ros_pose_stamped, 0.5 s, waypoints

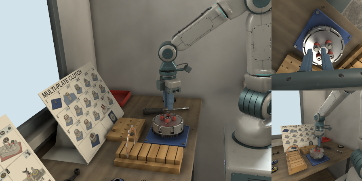R 398 43 944, 1 0 -100, -65 76 0, 18. Base. Camera 230 1056 1402, 27 -90 -35, -96 -26 -6
pose: {position: {x: 0.3979, y: 0.0432, z: 0.9438}, orientation: {x: -0.344, y: 0.939, z: -0.001, w: 0.002}}
gripper: {position: 0.0178}
base: {forward: 0.0000, left: 0.0000, turn_left: 0.000}

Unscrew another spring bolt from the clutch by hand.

pose: {position: {x: 0.3984, y: 0.0432, z: 0.9289}, orientation: {x: -0.338, y: 0.941, z: -0.002, w: -0.001}}
base: {forward: -0.0001, left: 0.0000, turn_left: 0.000}
